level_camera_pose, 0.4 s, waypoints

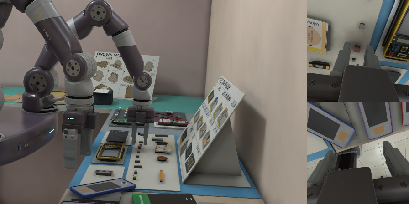R -168 333 964, 0 100 0, -18 0 -98, 94. L -28 421 1432, 0 100 0, -100 0 1, 30. Base. Camera 455, 1 19 98, 100 -5 0
R458583491500600500482500402094 L493605608500600500400500501030 B500500500

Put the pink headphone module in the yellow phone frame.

L493607608500600500400500501023
